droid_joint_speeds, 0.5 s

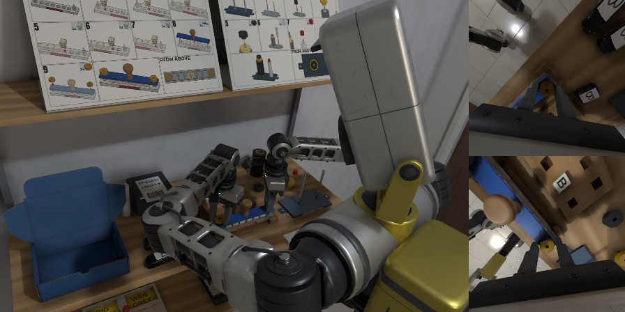R joints 63 46 -72 106 -108 94 5, 425 -191 65, 0 0 -100, 79 -62 0, 33. L joints 73 6 -81 76 72 -92 -2, 462 -24 66, 0 0 -100, 94 35 0, 33. Torso joints 382. Base. Camera -123 526 774, 60 -60 -52, -66 -75 9

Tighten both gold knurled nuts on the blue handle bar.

[0.11, 0.02, -0.14, 0.00, 0.06, -0.08, -1.90, 0.70, -0.11, -0.02, 0.16, 0.00, -0.15, -0.11, 1.88, 0.70, 0.000, 0.000, 0.000, 0.000]
